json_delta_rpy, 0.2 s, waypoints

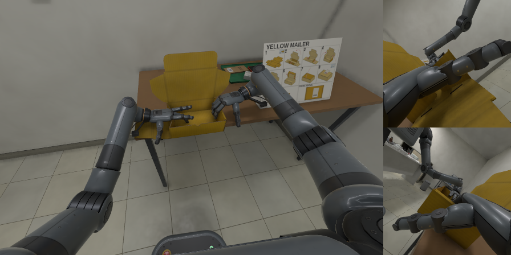R 605 -196 776, -9 45 -89, -13 88 46, 58, tips 94 -11 93, 25 65 124, 6 61 124, -14 60 122. L 589 4 741, 4 -54 -84, -2 84 -54, 96, tips 123 0 32, 33 -142 96, 6 -99 130, -23 -151 87. Base. Head -7 49. Camera 123 -9 1259, 66 -8 -75, -12 -99 0

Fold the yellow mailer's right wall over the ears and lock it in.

{"right": {"position": {"x": 2.3, "y": -5.3, "z": -4.4}, "rotation": {"roll": -1.0, "pitch": 0.1, "yaw": -1.0}, "grip": 0.56, "thumb": {"thumb_x": 0.3, "thumb_y": -0.2, "thumb_z": 0.1}, "index": {"index_x": -0.6, "index_y": -3.4, "index_z": -0.6}, "middle": {"middle_x": 0.0, "middle_y": -5.4, "middle_z": -1.3}, "ring": {"ring_x": 0.0, "ring_y": -4.6, "ring_z": -1.8}}, "left": {"position": {"x": 0.3, "y": 2.7, "z": -18.2}, "rotation": {"roll": -0.5, "pitch": 1.2, "yaw": 0.3}, "thumb": {"thumb_x": 0.0, "thumb_y": 0.1, "thumb_z": -0.1}, "index": {"index_x": 0.3, "index_y": 0.4, "index_z": 0.4}, "middle": {"middle_x": 0.0, "middle_y": 3.2, "middle_z": 0.5}, "ring": {"ring_x": 0.3, "ring_y": -0.7, "ring_z": -2.4}}, "base": {"forward": -0.2, "left": 0.0, "turn_left": 0.0}}
